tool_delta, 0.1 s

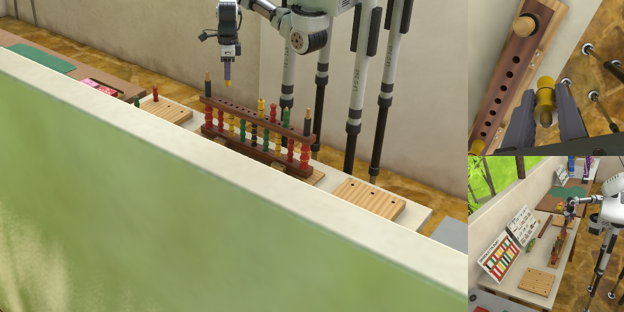R -23 891 1795, 0 100 1, -2 -1 100, 20. Base. Camera 1139, 0 57 82, 100 0 0

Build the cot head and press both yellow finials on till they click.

R470451484501499500480 B500500500
